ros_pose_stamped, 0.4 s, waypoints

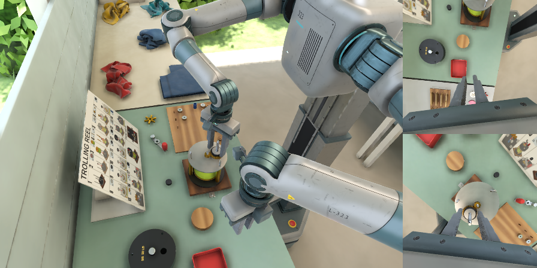R 418 103 161, 0 0 -100, 59 -81 0, 46. L 452 431 265, 0 0 -100, -97 -25 0, 19. Base. Camera 626 639 874, -18 -65 -74, -97 23 3
right_pose: {position: {x: 0.4175, y: 0.1031, z: 0.1609}, orientation: {x: 0.952, y: 0.307, z: 0.000, w: 0.000}}
right_gripper: {position: 0.0464}
left_pose: {position: {x: 0.4517, y: 0.4308, z: 0.2649}, orientation: {x: -0.790, y: 0.613, z: 0.001, w: 0.001}}
left_gripper: {position: 0.0192}
base: {forward: 0.0000, left: 0.0000, turn_left: 0.000}

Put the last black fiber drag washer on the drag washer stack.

right_pose: {position: {x: 0.4129, y: 0.0834, z: 0.2303}, orientation: {x: 0.951, y: 0.309, z: 0.000, w: 0.000}}
left_pose: {position: {x: 0.4518, y: 0.4308, z: 0.2648}, orientation: {x: -0.790, y: 0.613, z: 0.001, w: 0.001}}
